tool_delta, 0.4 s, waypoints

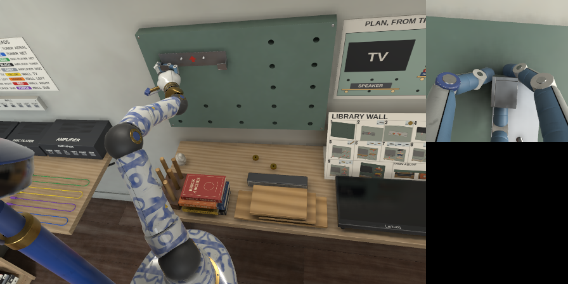R -323 667 1057, -29 -1 96, 42 -90 12, 9, tips 0 -12 144, 16 8 149, -1 8 139. Base. Camera 1186, -13 73 67, 98 18 0

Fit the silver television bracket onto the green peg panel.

R499500503501501500512t500493500i509505500m499500500 B500500500
